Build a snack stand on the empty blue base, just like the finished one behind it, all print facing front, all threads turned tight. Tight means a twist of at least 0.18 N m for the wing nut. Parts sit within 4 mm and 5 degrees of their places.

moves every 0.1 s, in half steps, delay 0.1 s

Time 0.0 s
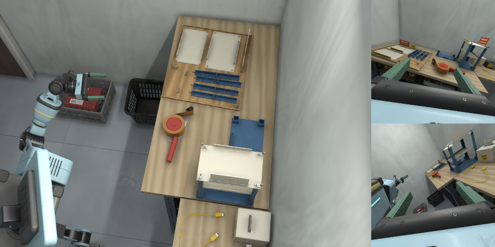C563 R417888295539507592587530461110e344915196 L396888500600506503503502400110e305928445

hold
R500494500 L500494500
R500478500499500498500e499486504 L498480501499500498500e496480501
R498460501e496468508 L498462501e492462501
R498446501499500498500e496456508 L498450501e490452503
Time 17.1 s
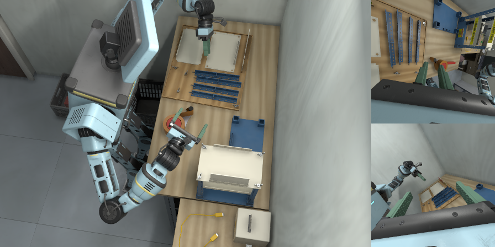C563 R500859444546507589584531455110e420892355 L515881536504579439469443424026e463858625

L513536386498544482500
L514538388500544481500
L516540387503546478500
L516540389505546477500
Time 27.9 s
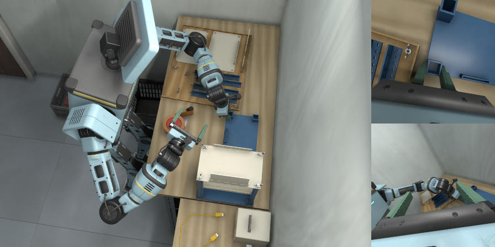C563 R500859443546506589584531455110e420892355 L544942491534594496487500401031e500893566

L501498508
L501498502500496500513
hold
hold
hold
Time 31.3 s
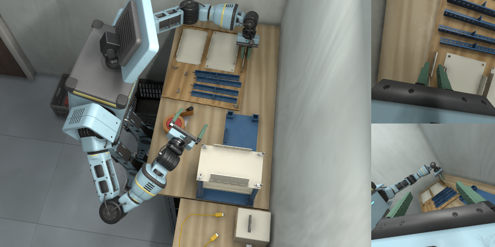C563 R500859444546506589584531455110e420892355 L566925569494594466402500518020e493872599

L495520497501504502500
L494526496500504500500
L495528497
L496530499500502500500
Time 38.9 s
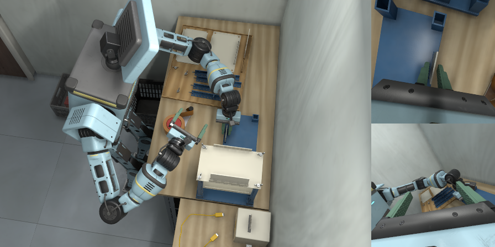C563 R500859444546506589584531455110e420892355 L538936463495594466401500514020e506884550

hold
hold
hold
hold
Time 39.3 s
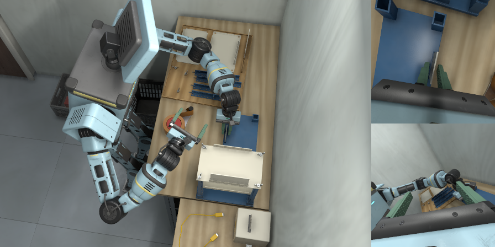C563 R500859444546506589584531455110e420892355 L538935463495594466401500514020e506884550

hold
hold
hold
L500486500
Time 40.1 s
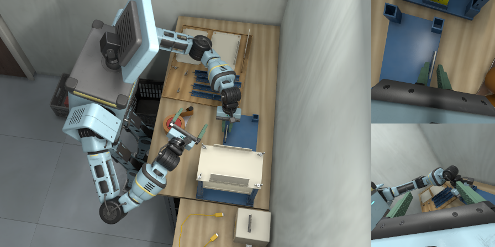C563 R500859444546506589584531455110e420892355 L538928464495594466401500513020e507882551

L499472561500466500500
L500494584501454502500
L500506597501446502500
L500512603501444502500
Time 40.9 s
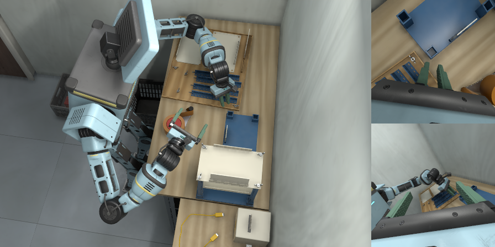C563 R500859444546506589584531455110e420892355 L538926501518594472416499445020e499881584

L499514606501442502500
L498512604503442501500
L496512604503444501500
L498512602501446502500
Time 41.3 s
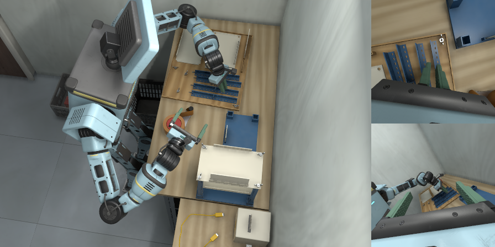C563 R500859444546506589584531455110e420892355 L537928524527595483447500415013e489880600

L498512595501450502500e458478552
L496510573500460500500e468478538
L497506549500472500500
L498504526
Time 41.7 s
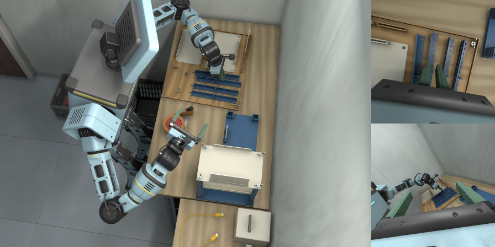C563 R500859444546506589584531455110e420892355 L536930542531595493478500402013e480876611

hold
hold
hold
hold
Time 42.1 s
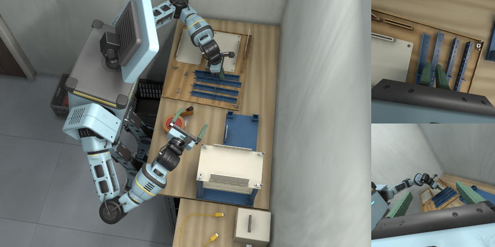C563 R500859444546506589584531455110e420892355 L536931544531595494481500402013e479875612

hold
hold
hold
L500502500500498500500
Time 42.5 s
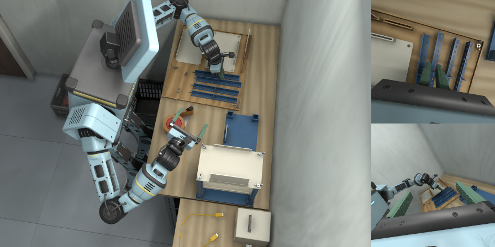C563 R500859444546506589584531455110e420892355 L536931544531595494481500402013e479876612

L500510500
L499520498
L501528497502498499500
L502532499
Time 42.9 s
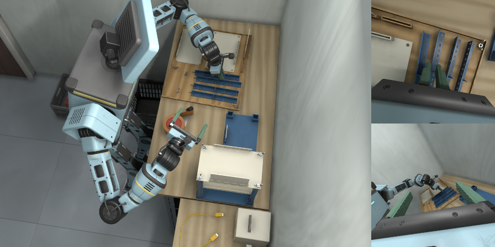C563 R500859444546506589584531455110e420892355 L536934544531595494482500402013e479876612

L500532500
L500530500
L500526500
L500522500
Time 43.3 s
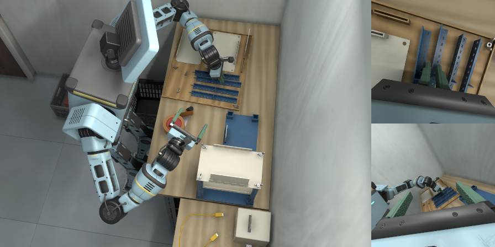C563 R500859444546506589584531455110e420892355 L536940544531595495483501401013e479879611

L500512500
hold
hold
L500500500500500500487
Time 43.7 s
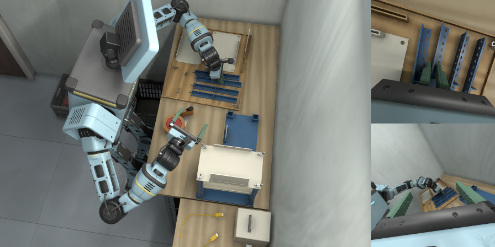C563 R500859444546506589584531455110e420892355 L536943544531595495483501401013e478880611

hold
hold
hold
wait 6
R504498511488496502500 L500486500
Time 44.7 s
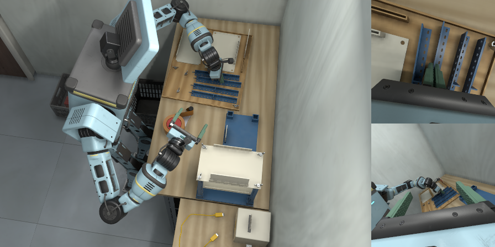C563 R500859444546506589584531455110e420892355 L536943544531595495483501401002e478880611

R507498523472490503500 L499468498499500503500
R511496532458486505500 L496450493497494505500
R511496541450484508500 L491440486494484508500
R512494542446482507500 L484438471489472516500
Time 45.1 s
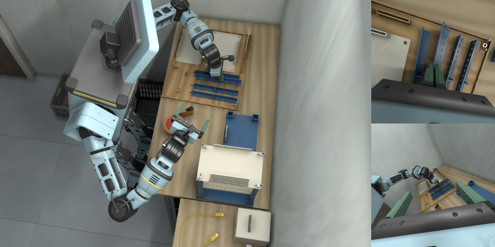C563 R502859449538528588587523455110e430885356 L535935543529596495486499401002e479879611

R511494541446482507460 L474444460485462524500
R512494538446482507460 L472448452482456527500
R512492536446480507460 L471448449480452530500
R512492536446480507460 L470448447480450530500e529496472
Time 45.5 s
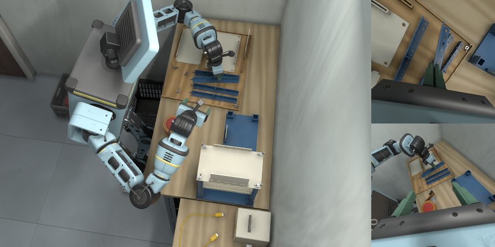C563 R505858458524564573592511461085e453869364 L530923534515598490517487402002e484878607

R512490536446482507468 L471448449480452530500
R511490534446482507500 L471448449480452530500
R510488530451484505500 L470448447480452530500
R507490523461488504500 L470448447480452530500
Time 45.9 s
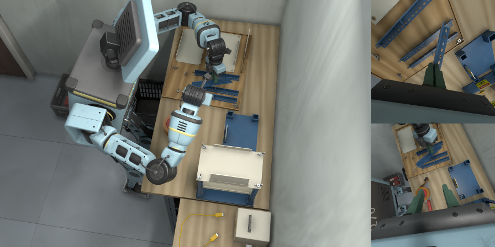C563 R507855466511589545596503472046e469850381 L524911522499598478554482418002e490877601

R507494515473492502500e514450544 L472446446480452530500
Re504468518 L473446444480452530500
R500498500 L473446444480450528500
R499502498500500500500 L474448445480452528500
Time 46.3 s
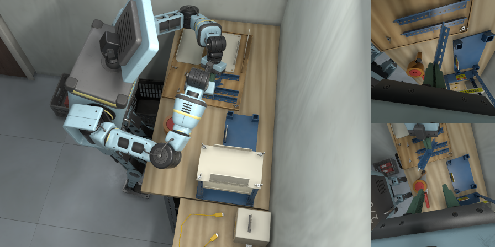C563 R508854469507595530597500477046e474839392 L518900510489592462583487446002e493877596

L477446451482456527500
L481460462486466521500
L487472473490476514500
L494486487494488508500
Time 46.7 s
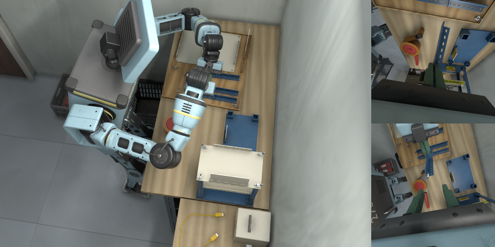C563 R508854469507595530597500477046e474839391 L513890501488585448596498474002e495878593

L499494496497496503500
hold
hold
hold
R504512511500500500492
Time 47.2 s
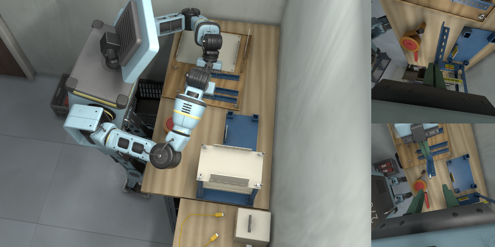C563 R508854469507595530597500477046e474839391 L513889500487583446597500477002e495878593

R508528525
R511538534497500499500
R511542534
R509542533
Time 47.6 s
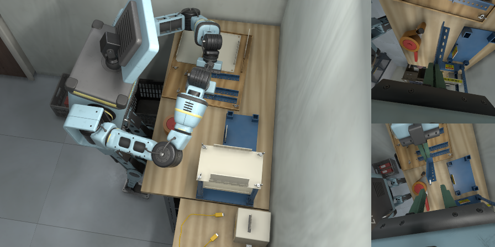C563 R510859473507595529597499477038e475841394 L513889500487583446597500477002e495878593

R507540529
R506534525
R504526520 L500500500
R504514511
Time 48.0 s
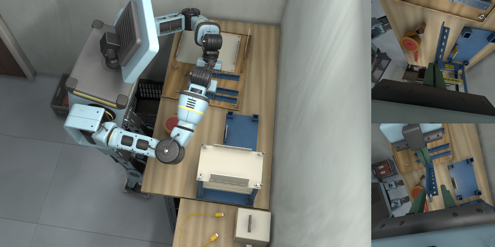C563 R511868480508595529597499477038e478845399 L513889500488583446597500477002e495878593

R501504504
hold
R500500500500500500462
R500500500
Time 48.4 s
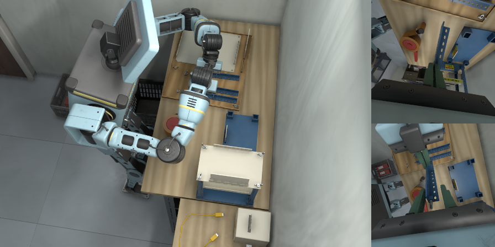C563 R512870481508595529597499477038e478845400 L513889500488583446597500477002e495878593

hold
hold
hold
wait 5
L500500500500500500514
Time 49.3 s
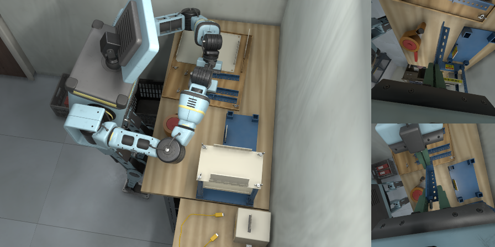C563 R512870481508595529597499477022e478845400 L513889500487583446597500477002e495878593

hold
hold
hold
L501494504
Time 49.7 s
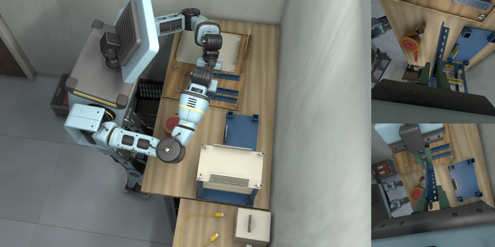C563 R512870481508596529597499477022e478845400 L513889500488583446597500477016e495878593

L502482512
L506468523
L509456535501502497500
R508500493499492498500 L510466543504510494500
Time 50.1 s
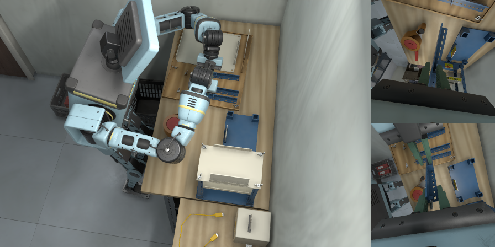C563 R512870481508596529597499477022e478845400 L514884503488583446597500477016e495876594

R522502478494480496500 L514488548507520489500
R540506462489468491500 L517520551513530483500
R557506450484458489500 L519546553518538477500
R565506443481452487500 L519562553518544473500
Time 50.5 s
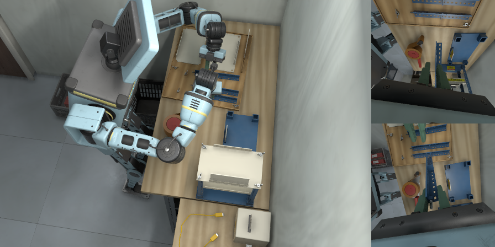C563 R518871475507597524600494495022e478845399 L517884514488588455591492460016e493873598

R567506442481448487500 L520564554518546473500
R567508442482448485500 L521562556518546473500
R567508440482448485500 L520564554518544473500
R569506440480448485500 L521564552518544471496
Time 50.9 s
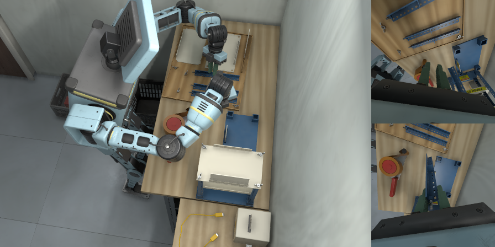C563 R533873463510599513593486534022e478843401 L521898526493595470570484430016e489874602

R569504442480448485500 L524562553520546470500
R570506443480448485500 L524560555520546472500
R569508442480448485500 L524560553518546473500
R567506442481448487500 L523562551518546471500
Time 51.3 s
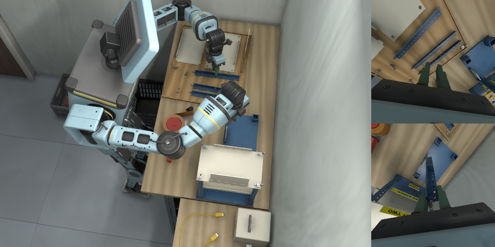C563 R548874450517599503571486569022e479841403 L526911537505599484539484409016e484875608

R567504442481448487500 L523562551518546471500
R566504445480446485500 L523558551518544473500
R562506446480448485500 L522556548519542475500
R558510452483454487500 L519546540516536478500
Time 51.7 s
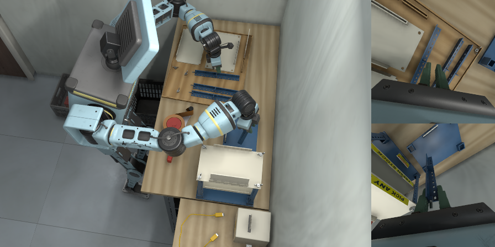C563 R562876437527596497538493592022e479840406 L531925549521597493503492400012e476875614

R552514460486462490500 L516534530511528482500
R538518475490474495500 L508520518507516489500
R522520489495488497500 L502510508
R508516499499496498500 L501502502499502498500
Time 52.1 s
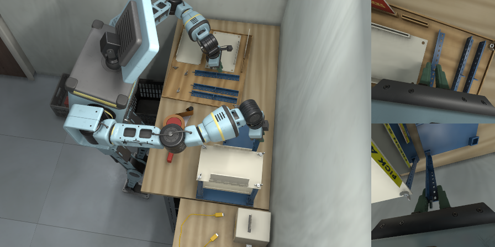C563 R572879429533594495515500599022e481841411 L534931554531595496485501401012e471874618

R502506499
L500498500
hold
hold
hold
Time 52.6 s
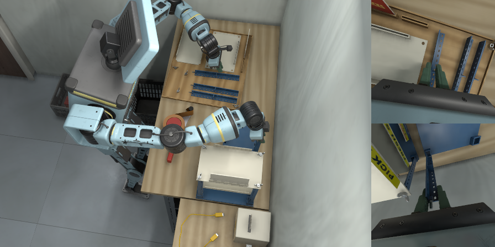C563 R573881429534594496514500599022e481842411 L534931554531595495484500401012e471874618

R500500500
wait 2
R497502499
R494504496
R494506496
R497508497
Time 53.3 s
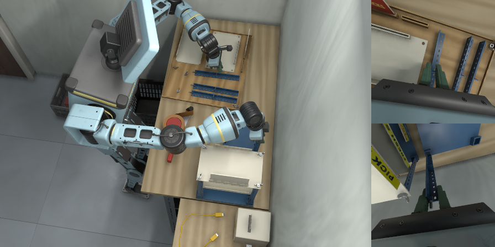C563 R572881429534594496514500599022e481843410 L534931554531595495485500401012e471874618

R499510498
R500512500 L500500500
R498512501
R498512501
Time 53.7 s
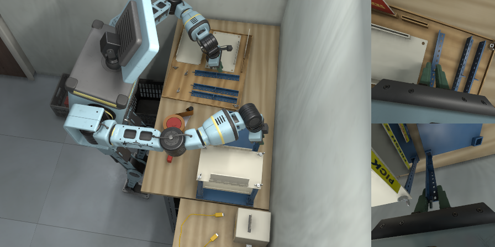C563 R572884429534594496514500599022e480844408 L534931554531595495485500401012e471874618

R500510500
R500510500
hold
hold
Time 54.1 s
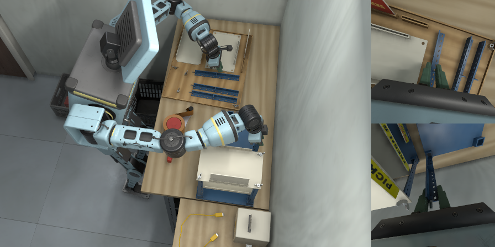C563 R572886428534594496514500599022e480846407 L534931554531595495485500401012e471874618

hold
hold
hold
L500510500
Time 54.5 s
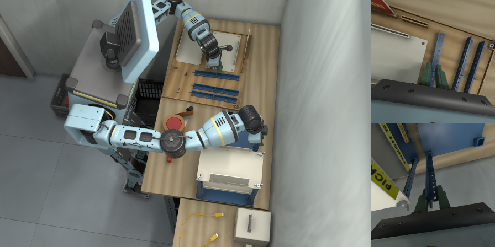C563 R572887428534594496514500599022e480846407 L534931554531595495485500401012e471874618

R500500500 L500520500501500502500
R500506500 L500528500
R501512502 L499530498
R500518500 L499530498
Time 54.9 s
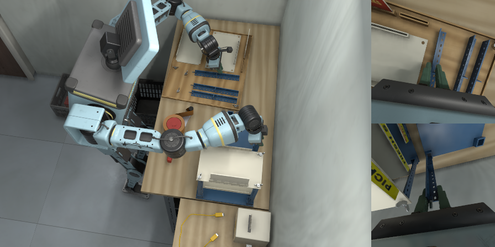C563 R572887428534594496514500599022e480846407 L534935554530595496485500401012e471876618

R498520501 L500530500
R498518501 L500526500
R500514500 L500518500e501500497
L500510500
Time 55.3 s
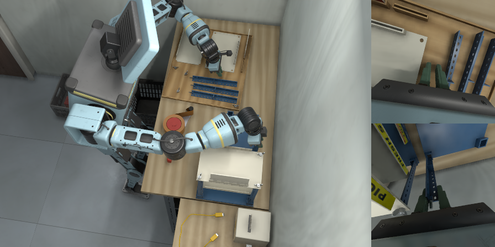C563 R572891429534594496514500599022e480848406 L534941554530595495485500401012e471878617

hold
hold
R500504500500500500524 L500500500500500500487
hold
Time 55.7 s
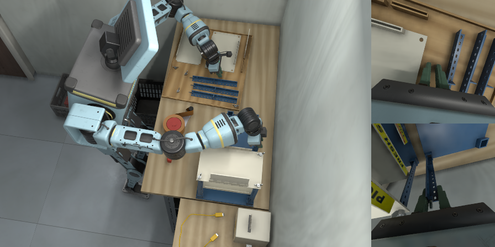C563 R572892429534594495514500599022e480848407 L534943554530595495485500401012e471878617

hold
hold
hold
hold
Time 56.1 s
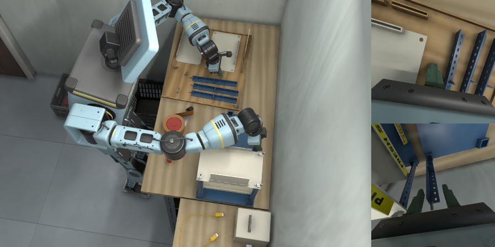C563 R572893429534594496514500599046e480849407 L534943554530595495485500401000e471878617

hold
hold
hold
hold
